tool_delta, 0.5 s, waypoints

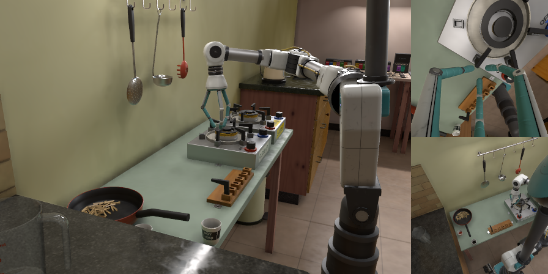R 62 416 1414, 9 99 -9, 95 -11 -31, 30, tips 0 -21 199, 18 11 201, -19 11 200. Camera 1357, 0 31 95, 100 -1 0

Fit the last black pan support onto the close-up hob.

R356547526501503426499t500500501i500499499m500500499
